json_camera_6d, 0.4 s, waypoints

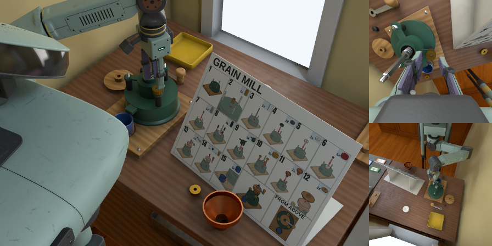R -75 -119 1244, 0 69 72, 50 63 -60, 38. Base. Camera 1004, -1 -68 -73
{"arm": {"position": [-0.075, -0.119, 1.244], "rotation": [0.867, -0.364, 0.341, 0.499, 0.627, -0.599], "gripper": 0.038}, "base": [0.000, 0.000, 0.000]}

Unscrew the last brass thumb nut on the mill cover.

{"arm": {"position": [-0.073, -0.098, 1.268], "rotation": [0.889, -0.338, 0.310, 0.458, 0.644, -0.613], "gripper": 0.017}, "base": [0.000, 0.000, 0.000]}
